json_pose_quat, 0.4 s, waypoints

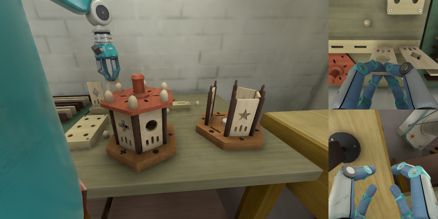R 421 -284 235, -1 -1 -100, 5 100 -1, 39, tips 0 -26 123, 26 0 123, 0 26 123, -26 0 123. L 316 628 150, 1 0 -100, -98 -18 -2, 5, tips 0 9 122, 10 0 122, 0 -9 123, -10 0 123. Base. Head 52 24. Camera 155 72 253, 56 72 -42, 78 -62 -2
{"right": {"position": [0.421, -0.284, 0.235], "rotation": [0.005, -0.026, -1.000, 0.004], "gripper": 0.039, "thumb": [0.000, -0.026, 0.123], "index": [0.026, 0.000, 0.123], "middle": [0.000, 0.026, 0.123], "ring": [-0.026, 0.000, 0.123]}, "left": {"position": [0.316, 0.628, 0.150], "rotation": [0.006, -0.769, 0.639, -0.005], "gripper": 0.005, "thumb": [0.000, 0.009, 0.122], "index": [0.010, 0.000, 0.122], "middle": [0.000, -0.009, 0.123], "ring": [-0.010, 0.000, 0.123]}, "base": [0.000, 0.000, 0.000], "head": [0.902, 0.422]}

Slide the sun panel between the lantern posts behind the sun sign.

{"left": {"position": [0.334, 0.583, 0.215], "rotation": [0.006, -0.717, 0.697, -0.004], "gripper": 0.000, "thumb": [0.000, -0.013, 0.106], "index": [-0.021, 0.000, 0.097], "middle": [0.000, 0.022, 0.097], "ring": [0.021, 0.000, 0.098]}}
